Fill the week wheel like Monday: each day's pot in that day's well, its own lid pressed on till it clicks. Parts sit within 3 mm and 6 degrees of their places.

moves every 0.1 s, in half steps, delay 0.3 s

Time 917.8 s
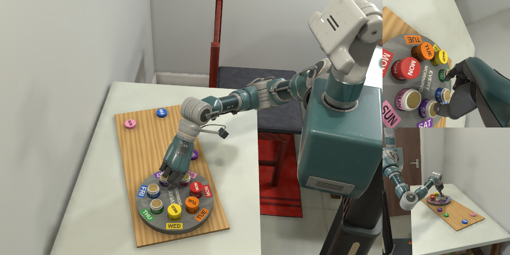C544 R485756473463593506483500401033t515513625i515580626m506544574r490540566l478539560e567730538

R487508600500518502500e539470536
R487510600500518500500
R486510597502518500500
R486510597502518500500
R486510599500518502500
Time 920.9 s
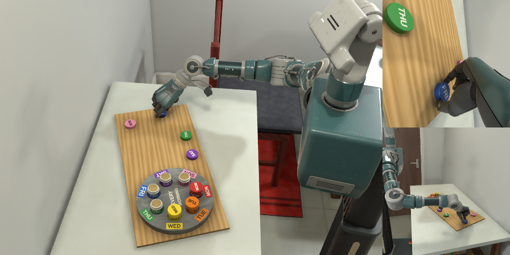C544 R476773560468591526437500423023t514521625i515573626m506544574r490540566l478539560e582719551

Rm500500497r500500497l500500497
R502498498m500500497r500500497l500500498
R503482497m500500497r500500497l500500498
R502462490t502506499i500493499m500500497r500500497l500501498
R501444469500496500500t501505499i500495499m500500497r500501498
R502440445500492500500m500500499
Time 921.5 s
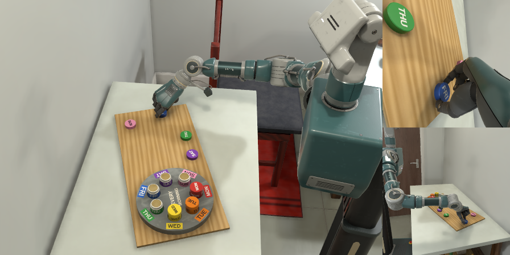C544 R476773560468591526437500422023t515520624i515571626m506544569r490540561l479539555e582719551

R502450418500488500500t500505499r499501501
R501464404500486500500m500500501l500500501
R502478394500484500500
R500484391500484500500
R501490389500484500500
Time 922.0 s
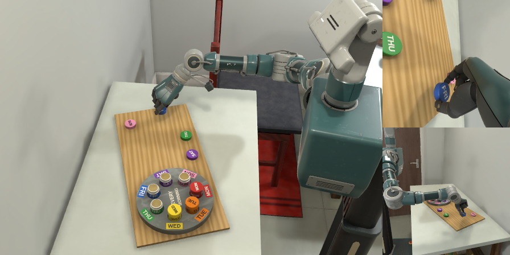C544 R475761548467591523442500419023t516519624i515571625m506544567r490541559l479540554e583716553

R501492389500484500500
R501496389500484500500
R500496391500484500500
R500494391500484500500
R500494391500484500500
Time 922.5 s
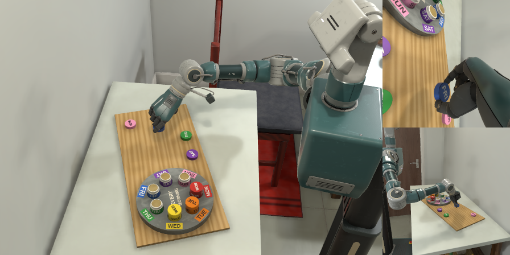C544 R475757519464591519454500411023t516519624i515571625m506544567r490541560l478541555e578720550

R501494389500484500500t499505499i501495499m500500501
R500494391500484500500
R500494391500484502500
R500494393500484502500
R500494402500486500500
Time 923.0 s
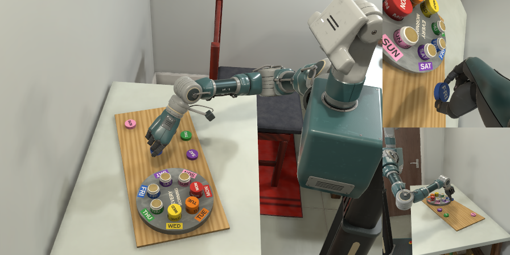C544 R474756491462591513467500406023t515519624i515571625m506544568r490541560l478541555e567726542

R501496414500488500500
R501498433500490500500
R501498451500492500500
R500498473
hold
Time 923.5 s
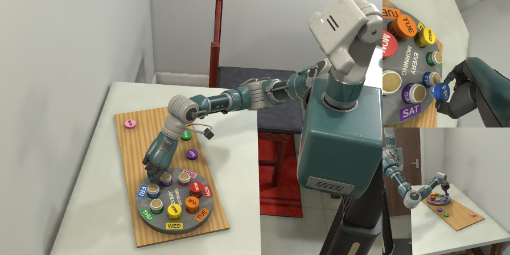C544 R473755465460591508480500402023t515519624i515571625m506544568r490541560l478541555e556731531

hold
hold
R502508498
R504518499
R504522499
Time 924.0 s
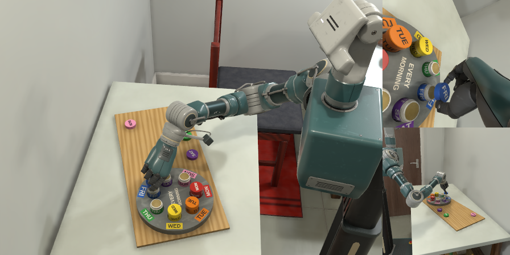C544 R473755461460591507482500402023t515519624i515571625m506544568r490541560l478541555e555732530

R502518498
R500514498
R500512498
R500510498
R500510498t500504500i500497500
